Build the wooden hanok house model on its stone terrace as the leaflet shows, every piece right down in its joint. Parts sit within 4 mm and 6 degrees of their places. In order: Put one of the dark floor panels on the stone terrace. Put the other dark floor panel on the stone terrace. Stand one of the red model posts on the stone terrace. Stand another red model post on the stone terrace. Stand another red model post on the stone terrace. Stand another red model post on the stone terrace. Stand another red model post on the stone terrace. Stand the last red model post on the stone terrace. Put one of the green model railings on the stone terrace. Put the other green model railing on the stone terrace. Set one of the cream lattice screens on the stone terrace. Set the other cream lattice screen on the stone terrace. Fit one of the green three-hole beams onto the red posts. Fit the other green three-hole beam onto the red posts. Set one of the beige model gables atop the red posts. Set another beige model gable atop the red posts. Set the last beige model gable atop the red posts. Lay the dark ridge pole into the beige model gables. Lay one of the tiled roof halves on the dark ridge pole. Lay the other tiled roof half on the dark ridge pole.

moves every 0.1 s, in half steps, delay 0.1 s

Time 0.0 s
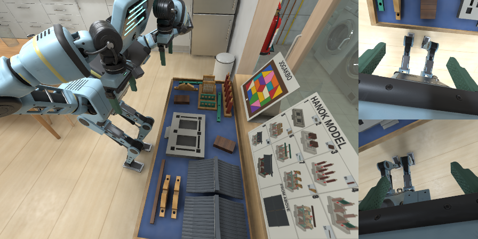C549 R450601358500600500475500403110e383564325 L481608445501600500474500403110e503590509

hold
R500494500 L500494500
R498480501e495480503 L498480501e495478503
R498464501e491462506 L498464501e491460504
R498452501499500498500e492452508 L498452501499500498500e490452503
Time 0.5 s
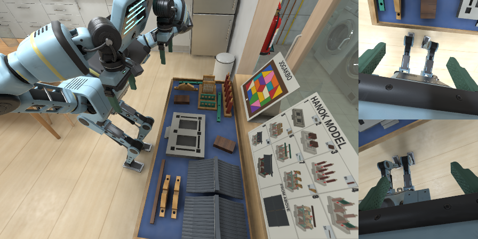C549 R450598358500600500475500403110e382562325 L481605445501600500474500403110e503588509

R498448501e496452509 L500448500e490454501
R500450500e498454509 L500450500e490454501
R502458499e500456506 L500458500e492458502
R502462499e499458504 L500462500e494460502
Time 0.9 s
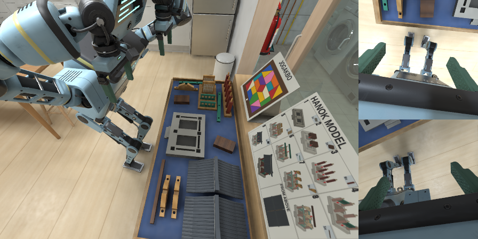C549 R450587358500600500475500403110e381552327 L481594445501600500474500403110e501578509

R502466499e501458502 L502466499e495464503
R502480499501500502500e502466499 L502480499e497474505
L502496499501500502500
L502502499
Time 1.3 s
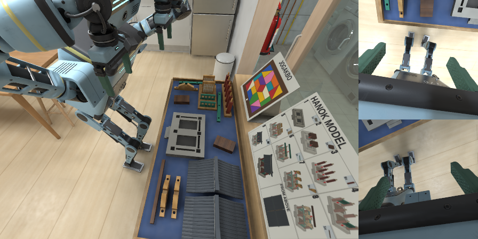C549 R450582358499600500475500403110e381543328 L481588445501600500474500403110e500570510

hold
hold
hold
hold
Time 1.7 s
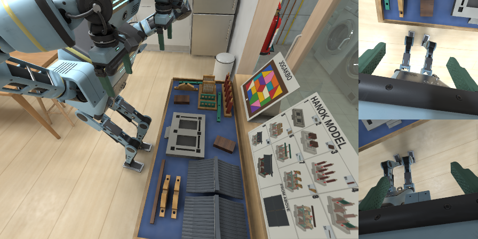C549 R450582358499600500475500403110e381543328 L481589445500600500474500403110e500571510

R499500496
R498500492499502498500
R494498485501506498500
R492498479501508498500e480508495
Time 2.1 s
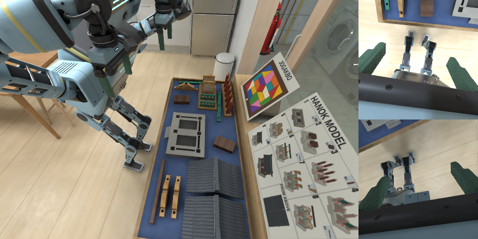C549 R450582357500600500474500404110e381544327 L481589445500600500474500403110e500571510

R491500473503508495500e476510494
R488500468503510495500e471516491
R484500463503512495500e468520488
R483502457505514495500e465524486
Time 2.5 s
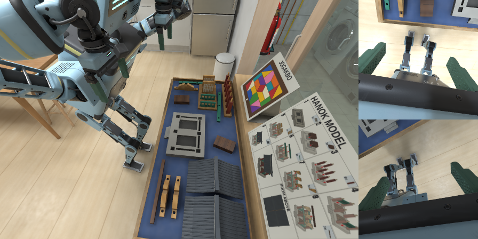C549 R447582350503600503467503406110e376546326 L481589445501600500474500403110e500571510

R480506456504514493500e463530485
R478510454506514492500e462536483
R477512452507514494500e462538481
R477518450509514494500e464542481
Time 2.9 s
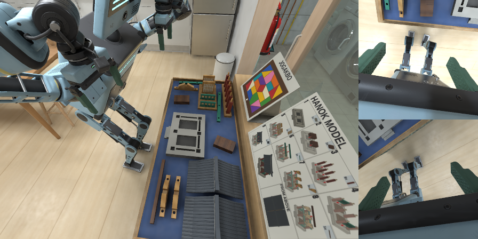C549 R443583341509599506458510410110e368553322 L481589445501600500474500403110e500571510

R477524450509514494500e463548479
R478528454511514495500e469552477
R481532458511512495500e474554478
R484536461512510497500
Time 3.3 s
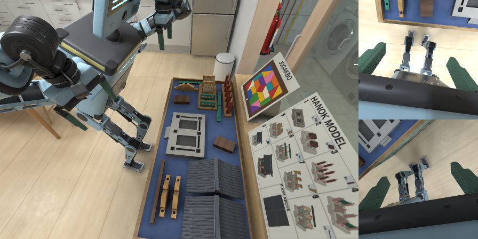C549 R438589331515598513449519416110e360563317 L481589445501600500474500403110e500570510

R487540466512508497500
R492546471512506497500e491564475
R500548475512502497500e500564475
R506548482510500499500e508562475
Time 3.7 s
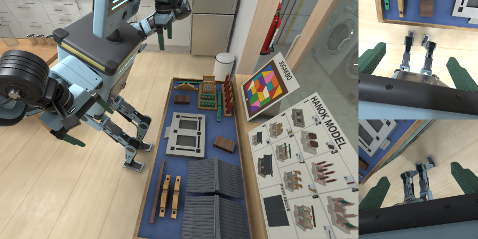C549 R436598324518596521446528421110e356577312 L481589445501600500474500403110e500571510

R512548489510498499500e516560475
R517548495509496502500e526556474
R523546500507494502500e531554475
R526544506505492503500e540548477
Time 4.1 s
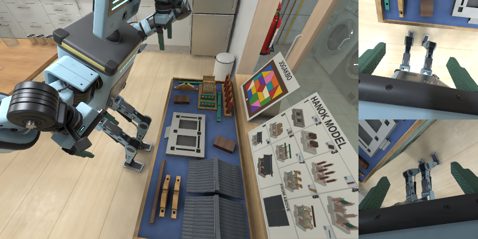C549 R439608322518594529448534422110e359590307 L481589445501600500474500403110e500571510

R532540510502490501500e542542479
R535536516501488502500e546536480
R534530518499488502500e549526481
R534528520495488505500
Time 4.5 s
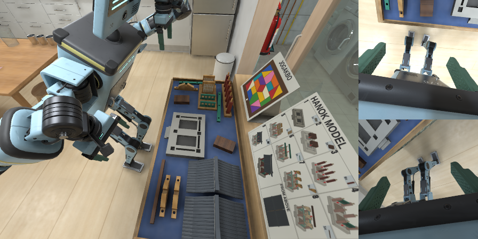C549 R446616324514594532454534418110e368599302 L481589445501600500474500403110e500570510

R535522522493488504500
R535518522492488502500
R532514521490486503500e550500493 Le500502500
R530512519488486503500e549494498
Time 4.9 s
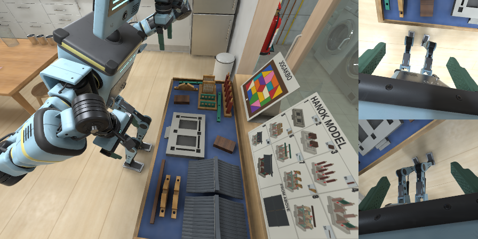C549 R453621329508596528460529413110e379603300 L481589445501600500474500403110e500571510

R529508517485488504500e547484496 Le500500500
R525506518485490504500e543484499
R522502515486492504500e537484501
R520502511486492504500e532480502
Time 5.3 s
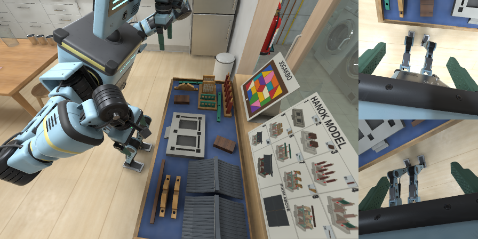C549 R459622333504598518468518407110e389600299 L481589445501600500474500403110e500571510

R519500508486492502500e528476503
R514498507486494502500e523482502
R512498505488496501500e521486503
R509498504490496501500e518484504
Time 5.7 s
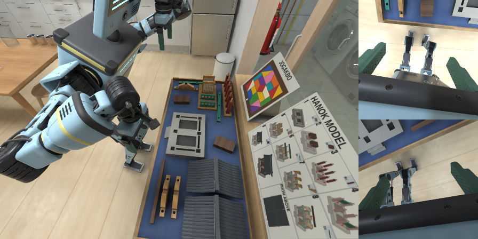C549 R462622334501600508472508404110e396596299 L481589445501600500474500403110e500571510

R509498502490496501500e516482504
R507496502492498502500e513486503
R504498501494498502500e509492502
Re502494501
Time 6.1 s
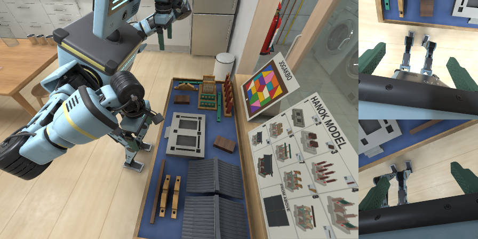C549 R464622335500600501474501403110e399593300 L481589445501600500474500403110e500571510

R502498499
hold
R500500500
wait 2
B500499500
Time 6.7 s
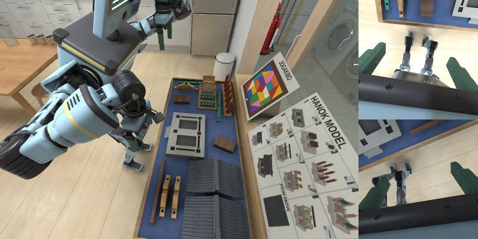C549 R464622335500600500475500403110e400592300 L481589445501600500474500403110e500571510

B501496500
B503491500
B506485499
R501502496500500500500 B508480499
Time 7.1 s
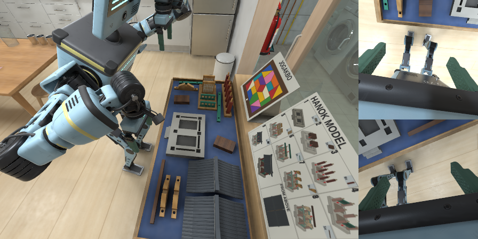C549 R464622333500600500475500403110e400592298 L481589442501600500474500403110e500571508

R501502498 B509475499
B510472499
B511469499
B512466499
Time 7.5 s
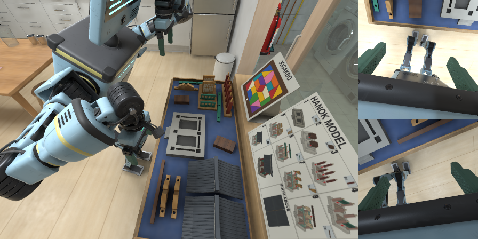C549 R465622320500600500474500403110e400592288 L483589430501600500474500403110e501571497

B513464498
B513463498
B513464499
B513465499
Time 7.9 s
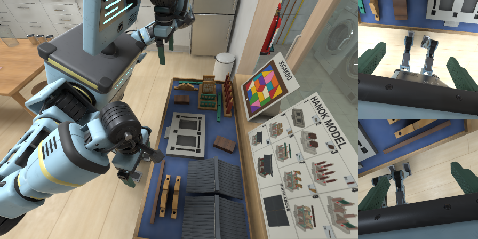C549 R466622303500600500474500403110e401592271 L484589413501600500473500404110e503571480

B512466498
B511468498
B510472499
B509476500
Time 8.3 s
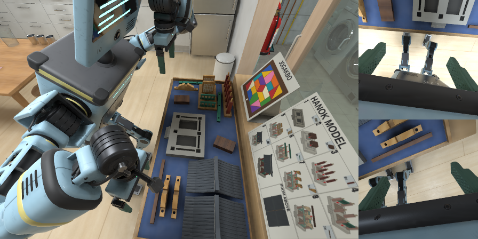C549 R467622288500600500473500404110e402592256 L485589397501600500473500404110e504571464

B507480499
B505484499
B504490499
B502495500
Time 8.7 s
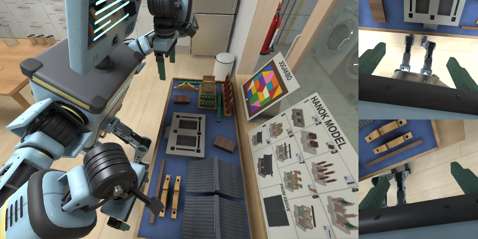C549 R467622279500600500473500404110e402592246 L486589388501600500473500404110e505571454

hold
hold
hold
hold
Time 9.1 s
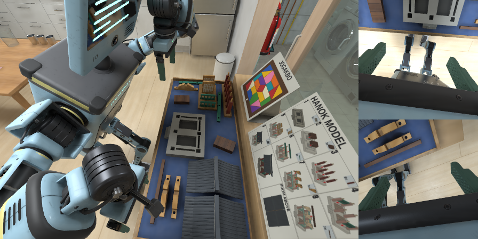C549 R467622279500600500473500404110e402592245 L486589388501600500473500404110e505571453

hold
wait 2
E502505
E507523
E515545
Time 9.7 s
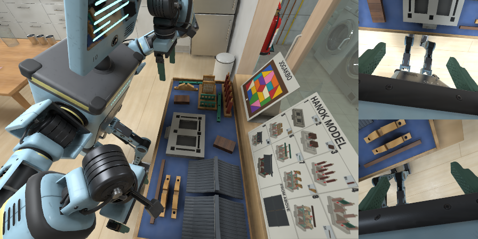C549 R467622279500600500473500404110e402592245 L486589388501600500473500404110e505571453

E518556
E516547
hold
hold
